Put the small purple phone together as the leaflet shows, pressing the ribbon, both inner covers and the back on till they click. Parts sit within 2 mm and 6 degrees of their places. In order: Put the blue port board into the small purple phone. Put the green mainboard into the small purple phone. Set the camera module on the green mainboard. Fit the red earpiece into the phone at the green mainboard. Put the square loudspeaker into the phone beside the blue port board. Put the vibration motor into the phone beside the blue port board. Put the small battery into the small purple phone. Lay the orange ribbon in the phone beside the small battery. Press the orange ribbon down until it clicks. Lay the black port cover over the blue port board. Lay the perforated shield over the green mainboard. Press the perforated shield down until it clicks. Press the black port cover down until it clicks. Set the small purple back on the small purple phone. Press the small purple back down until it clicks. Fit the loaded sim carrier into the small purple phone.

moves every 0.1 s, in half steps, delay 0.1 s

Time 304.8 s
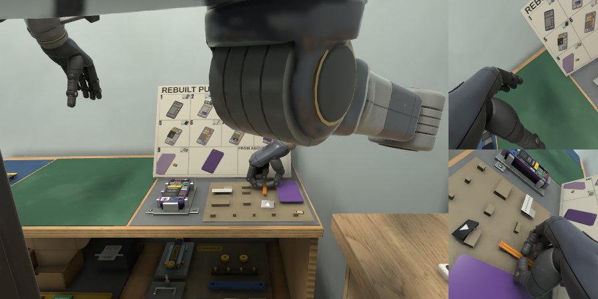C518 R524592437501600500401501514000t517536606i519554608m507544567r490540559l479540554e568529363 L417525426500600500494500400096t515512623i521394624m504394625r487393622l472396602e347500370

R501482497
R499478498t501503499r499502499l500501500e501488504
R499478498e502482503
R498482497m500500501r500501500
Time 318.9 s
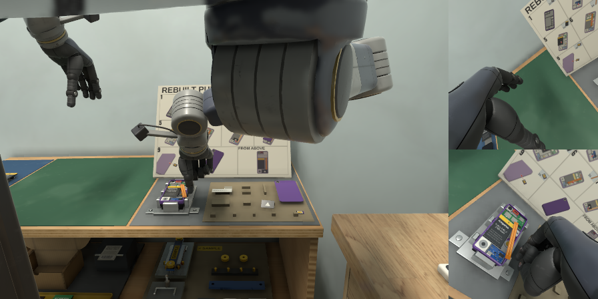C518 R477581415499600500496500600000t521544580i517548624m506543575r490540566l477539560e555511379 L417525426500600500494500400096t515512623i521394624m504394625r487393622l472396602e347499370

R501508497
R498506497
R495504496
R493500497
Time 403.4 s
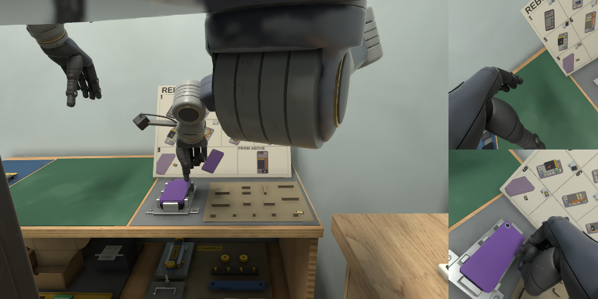C518 R475577426501600500482500598000t521544580i517551625m506544575r490540566l478538559e552500380 L417525426500600500494500400096t515512623i521394624m504394625r487393622l472396602e347500370

R558504500500468500500e547480455
R555504500500468500500e542478455
R555502500500468500500
R555502500500468500500i500501500
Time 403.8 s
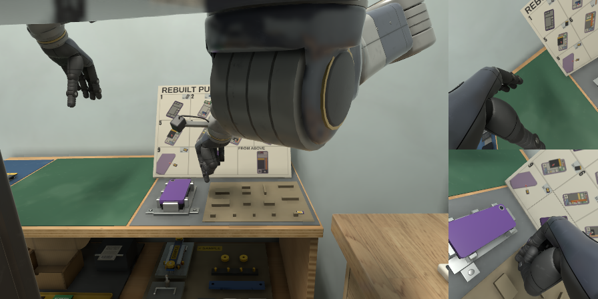C518 R488578426500600500458500591000t521544580i517547624m506544575r490540566l478538559e564496370 L417525426500600500494500400096t515512623i521394624m504394625r487393622l472396602e347500370

R548502500500468500500e528504467
R536502500500470500500e531530470
R523500499500476500500
R512500497500484500500i500502501
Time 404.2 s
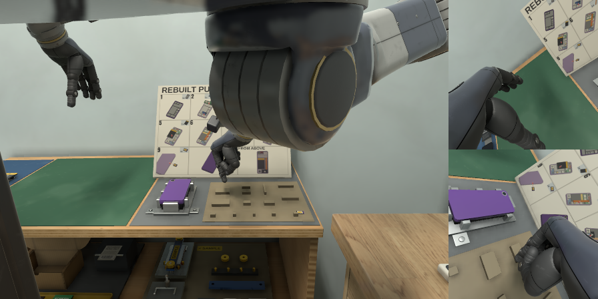C518 R498579426500600500438500579000t521544580i518546624m506544575r490540566l478538559e571496362 L417525426500600500494500400096t515512623i521394624m504394625r487393622l472396602e347500370

R503500498
hold
hold
hold
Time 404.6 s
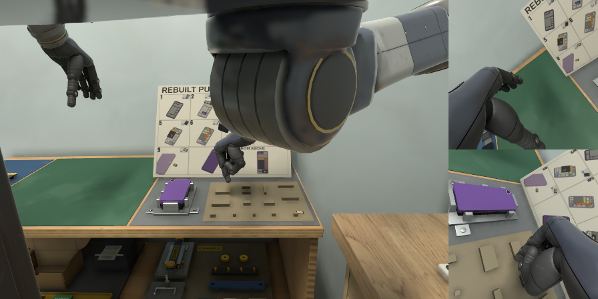C518 R500579427500600500433500574000t521544580i518548624m506544575r490540566l478538559e573499360 L417525426500600500494500400096t515512623i521394624m504394625r487393622l472396602e347500370

hold
Rt500500508i499509503
Rt498491529i497528504
Rt496467542i497546502
Rt495449533i499548497l501501500
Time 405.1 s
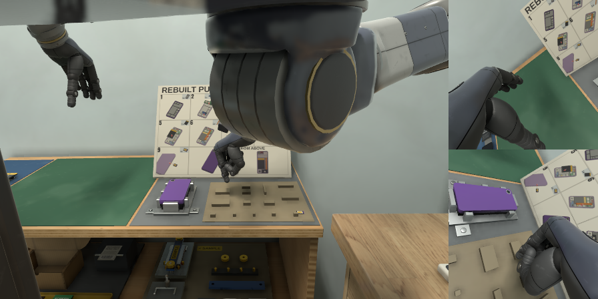C518 R500579426500600500433500574000t521544592i517557627m506544575r490540566l478538559e573499360 L417525426500600500494500400096t515512623i521394624m504394625r487393622l472396602e347500370

Rt496455514i500534495
Rt498473500
Rt499490497
Rt500496499
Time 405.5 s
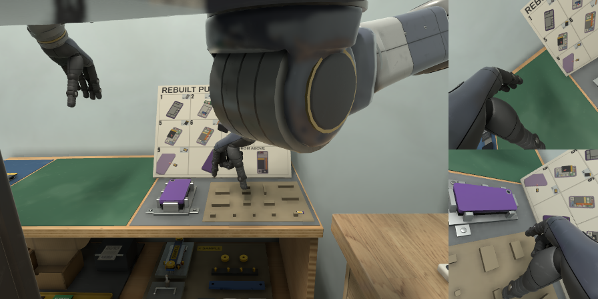C518 R500579426500600500433500574067t515492624i515604624m506544575r490540566l478539559e573499360 L417525426500600500494500400096t515512623i521394624m504394625r487393622l472396602e347500370

R502498496500498500500t500506501i500496501
R510500493500492500500t500515501i500489502
R521502488501486502500t500515499i500488501
R533502481501482502500t500511494i500492499
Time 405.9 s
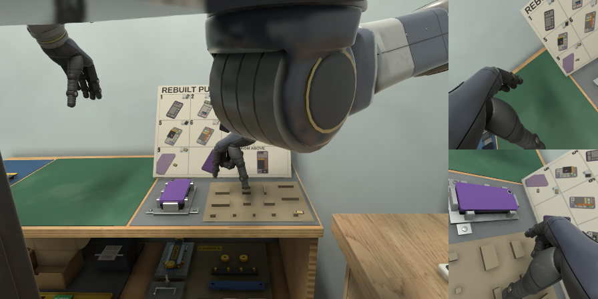C518 R501579426500600500431501572060t515496625i515598626m506544575r490540566l479539559e573500359 L417525426500600500494500400096t515512623i521394624m504394625r487393622l472396602e347500370

R544500476501480502500t500510489e528530455
R552500473501480502500t501511484i500492488
R553502472501480502500t501511488i500489482
R552502470501480502500t501512493i501490485
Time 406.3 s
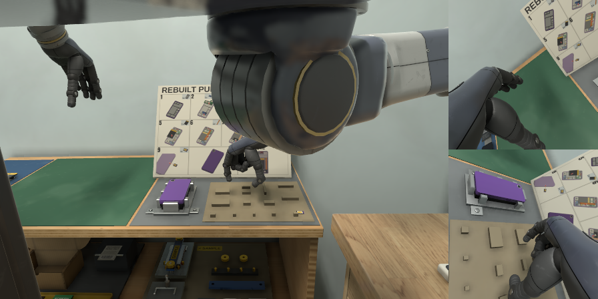C518 R510579421499600500421499562038t516512614i515587623m506544575r490540566l479539559e580507349 L417525426500600500494500400096t515512623i521394624m504394625r487393622l472396602e347500370

R555502471502480499500t501509498i501491493
R555502471500478500500t501504499i502490498e511522462
R553504472501478502500t501503499i501494499e509518463
R553506472501480502500t501504500i501495500
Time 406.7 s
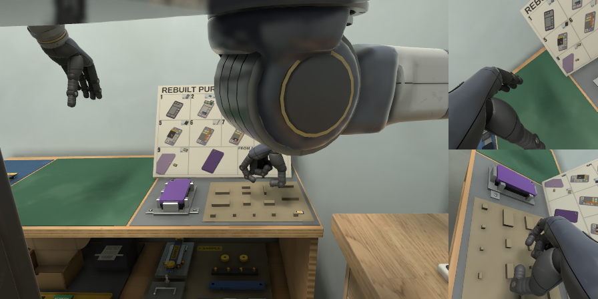C518 R522580415498600501413498548019t517524607i517572608m506544575r490540566l479539559e583515338 L417525426500600500494500400096t515512623i521394624m504394625r487393622l472396602e347500370

R553508472500480500500t499500500i500497499r500500499
R552514473500478500500t500508497i502486495m500500497r500500497l500500498
R548522475500478500500t500501500i500498500m500500499r501500500l501500500
R539524479500480500500t501505499i501495499r501500500e498516494
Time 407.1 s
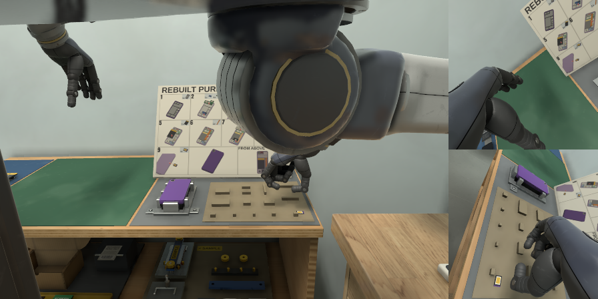C518 R534582409497600501406497534012t517527606i518565606m506544574r490540565l478539559e584520331 L417525426500600500494500400096t515512623i521394624m504394625r487393622l472396602e347500370

R526520485500482500500t500498501i499505502m500500502r500500501l500500501e498508504
R515512490500486500500m500500501
R506506494500492500500
R502502496i500501501
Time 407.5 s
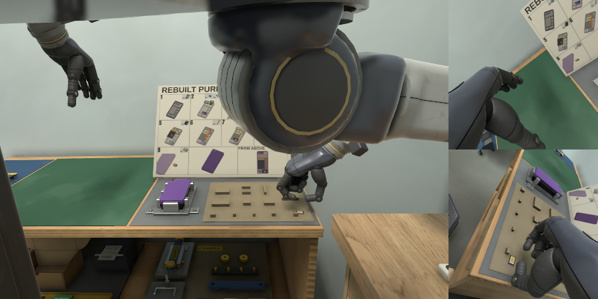C518 R541587406496600501402496521010t517529606i518564607m506543574r490540566l479539559e584523330 L417525426500600500494500400096t515512623i521394624m504394625r487393622l472396602e347500370

hold
hold
hold
R497508499
R497518499
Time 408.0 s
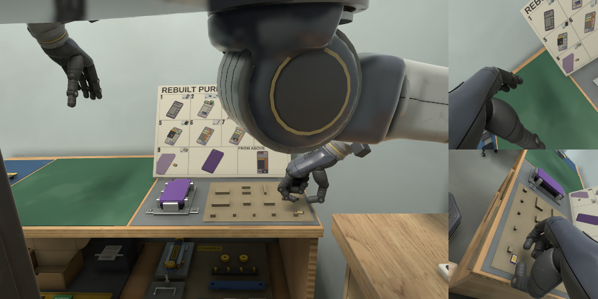C518 R541587406496600501402496520011t517528606i518566608m506543574r490540566l478539559e584523330 L417525426500600500494500400096t515512623i521394624m504394625r487393622l472396602e347500370

R497522499
R499522498
R499518498
R499512498
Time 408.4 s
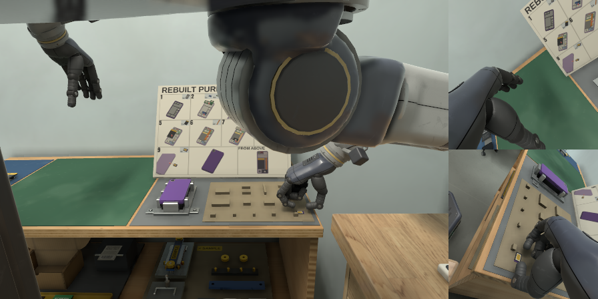C518 R541592406496600501402496520011t517528606i518566608m506543574r490540566l478539559e583526330 L417525426500600500494500400096t515512623i521394624m504394625r487393622l472396602e347500370

R499508498
hold
hold
R499500498t500504501i500496500
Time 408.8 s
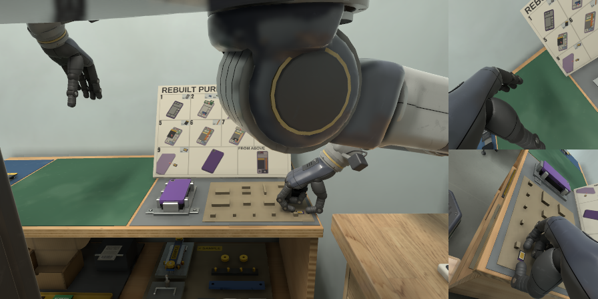C518 R541594406496600501402496520011t517528606i518566608m506543574r490540566l478539559e583527330 L417525426500600500494500400096t515512623i521394624m504394625r487393622l472396602e347500370

Ri500495500
Ri500495500
Rt500503500
hold
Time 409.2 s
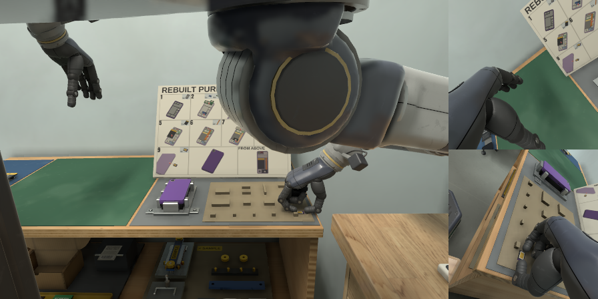C518 R541594406496600501402496520005t517532606i518561608m506543574r490540566l478539559e583527330 L417525426500600500494500400096t515512623i521394624m504394625r487393622l472396602e347500370

Rt500502500
Rt500499499i500497499
Rt501501499i501495498m500500497r500500497l501500498
hold
Rt501504499m500500497r500500497l501500497
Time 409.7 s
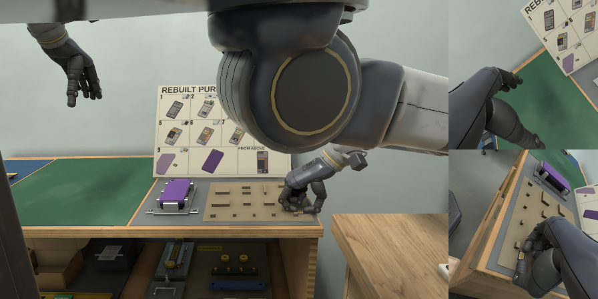C518 R541594406496600501402496520005t517532606i518560608m506543573r490540565l479539559e583527331 L417525426500600500494500400096t515512623i521394624m504394625r487393622l472396602e347500370

Rm500500497r500500497
Ri501495498m500500497r500500497l500500498
Rm500500497r500500497l500500498
hold
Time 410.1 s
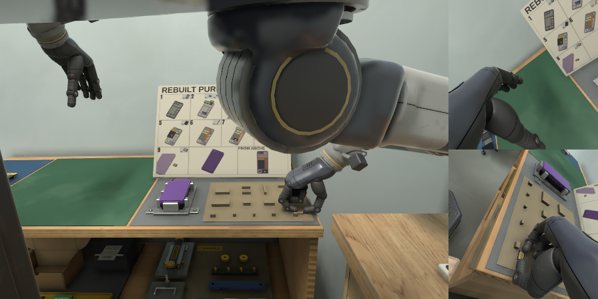C518 R541594406496600501402496520004t518532606i518560608m506544569r490540561l479539556e583527331 L417525426500600500494500400096t515512623i521394624m504394625r487393622l472396602e347500370

R498500497m500500497r500501498l500501498
R498498497e501496504
Re502490506
R499494498t500503498m500501499r499501499l500501499
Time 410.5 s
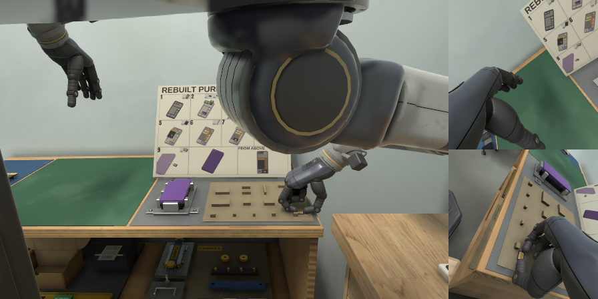C518 R541594406496600501402496520004t518532607i519560608m506544565r490541559l479540553e583527331 L417525426500600500494500400096t515512623i521394624m504394625r487393622l472396602e347500370

R499490498
R502486499
R502482499
R499478498
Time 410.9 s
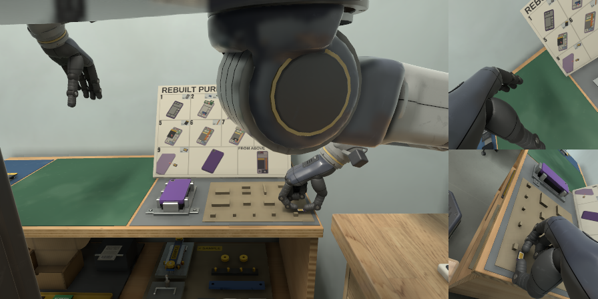C518 R541592406496600501402496520005t518532607i519560608m506544565r490541558l478541553e584525331 L417525426500600500494500400096t515512623i521394624m504394625r487393622l472396602e347500370

R498478497
R499486498
R499492498
hold
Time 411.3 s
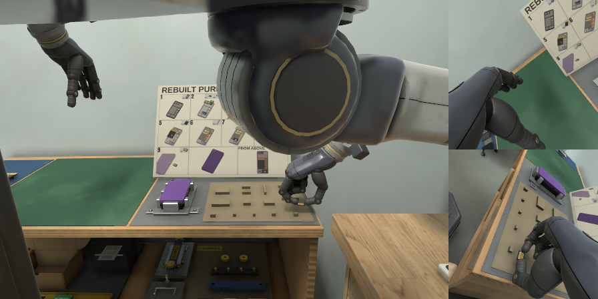C518 R541588406496600501402496520005t518532607i519560608m506544565r490541558l478541553e584524330 L417525426500600500494500400096t515512623i521394624m504394625r487393622l472396602e347500370

hold
hold
R492498491500498500500
R484500487499494498500
R483506485499492498500
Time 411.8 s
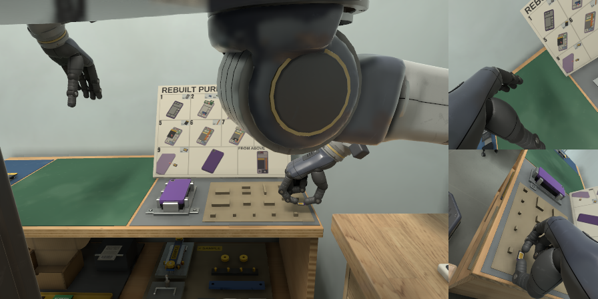C518 R540588405496600501402496519005t518532607i519560608m506544565r490541558l478541553e584523330 L417525426500600500494500400096t515512623i521394624m504394625r487393622l472396602e347500370

R487512487499494498500
R493510493500496500500
R498506497
R499506498
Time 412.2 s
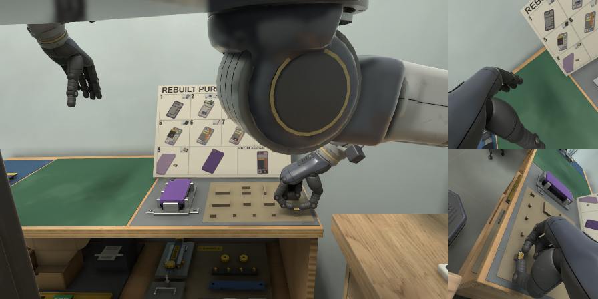C518 R537590403497600500401497514005t518532607i519560608m506544565r490541558l478541553e584524330 L417525426500600500494500400096t515512623i521394624m504394625r487393622l472396602e347500370

R499508498
hold
R499502498
hold
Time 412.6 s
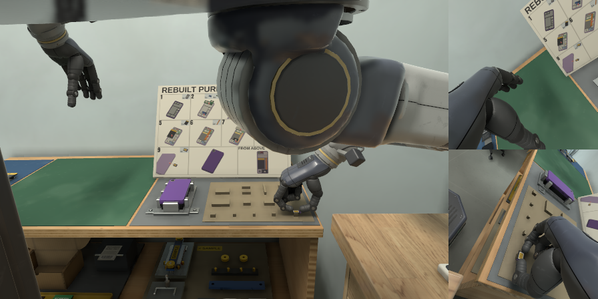C518 R537592403497600500401497514005t518532607i519560608m506544565r490541558l478541553e584525330 L417525426500600500494500400096t515512623i521394624m504394625r487393622l472396602e347500370

hold
hold
Rt500501499i500498499
Rt500501500i500499500
Rt500498500i500502500
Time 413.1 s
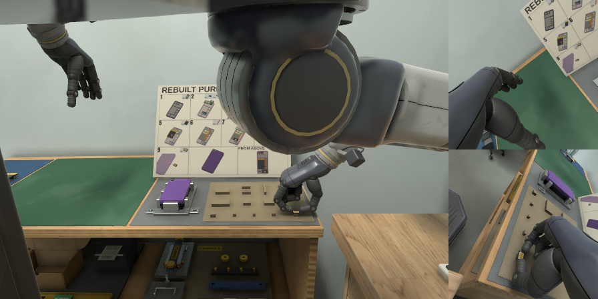C518 R537592403497600500401497514005t518532607i518560608m506544565r490541558l478541553e583526330 L417525426500600500494500400096t515512623i521394624m504394625r487393622l472396602e347500370

Rt500497501i500503500
Rt500495500i500506500m500500501r500500501l500500501
Rt499497500i499505500m500499505r500499504l500499504
Ri499503499m500499507l500499503
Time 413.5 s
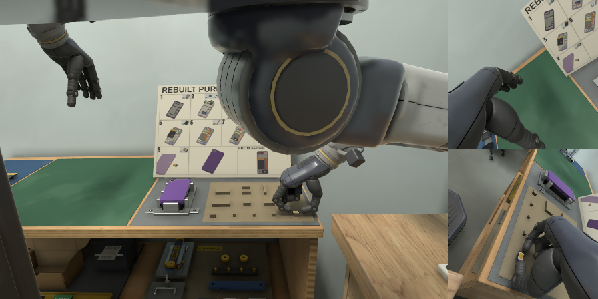C518 R537592403497600500401497514011t518528607i518564608m506544565r490541558l478541553e583526330 L417525426500600500494500400096t515512623i521394624m504394625r487393622l472396602e347500370

Rm500500506l500500503
Rm500500504r500500502l500500502
Rm500500503r500500502
Rr500500502l501500501
Rr500500502l501500501
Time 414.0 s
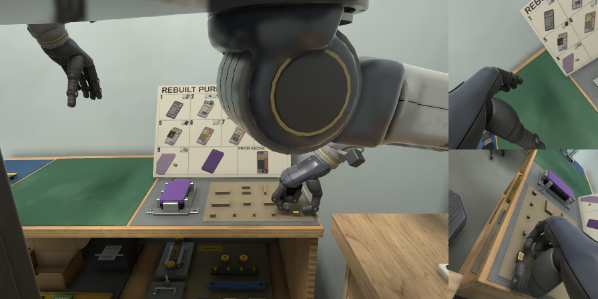C518 R537592403497600500401497514012t517528607i517566608m506543574r490540563l478540557e583526330 L417525426500600500494500400096t515512623i521394624m504394625r487393622l472396602e347500370

Rr500500502
R499494498r500500502
R499486498l500499501e502486503
R501476497
R501472497
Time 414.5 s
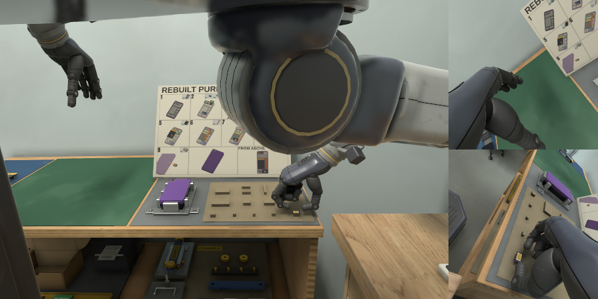C518 R537590403497600500401497514012t517528607i517566608m506543574r490540566l478540559e584524330 L417525426500600500494500400096t515512623i521394624m504394625r487393622l472396602e347500370

R499470498
R499472498
R499478498
R499488498
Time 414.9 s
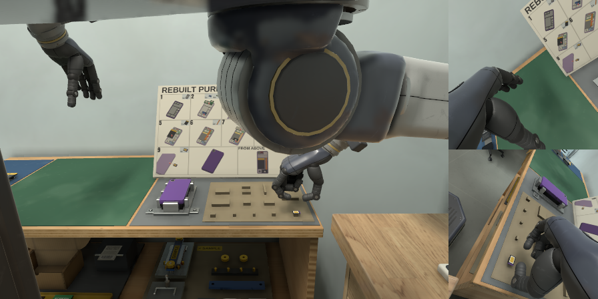C518 R537584403497600500401497514012t517528607i517566608m506543574r490540566l478539559e584521330 L417525426500600500494500400096t515512623i521394624m504394625r487393622l472396602e347500370

R499494498
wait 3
Rt501500501i500501503
Rt501494508i498508511
Rt501480517i497523517
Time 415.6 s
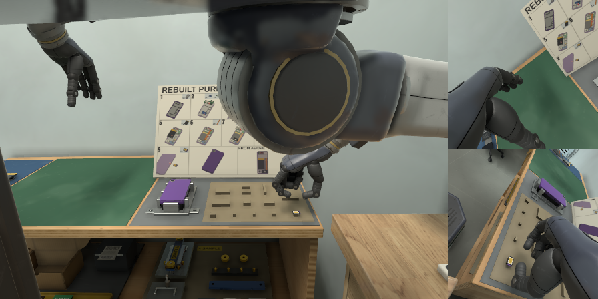C518 R537583403497600500401497514012t517528607i517567608m506543574r490540566l478539559e584521330 L417525426500600500494500400096t515512623i521394624m504394625r487393622l472396602e347500370

Rt498468515i498531512
Rt498468507i500525504
Rt498481500i501516499
Rt499491498
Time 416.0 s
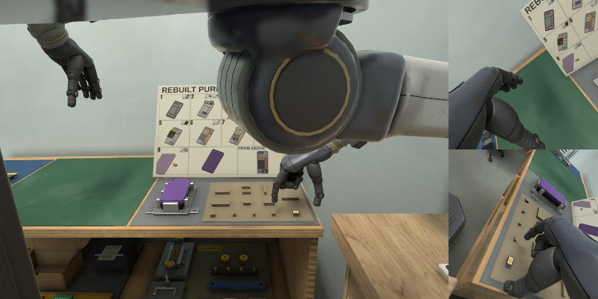C518 R537583403497600500401497514059t516497625i515598625m506543574r490540566l478539559e584521330 L417525426500600500494500400096t515512623i521394624m504394625r487393622l472396602e347500370

hold
hold
R499498498501512497500t500513502i500492502
R499498498501524497500t500518502i500489502e504492481
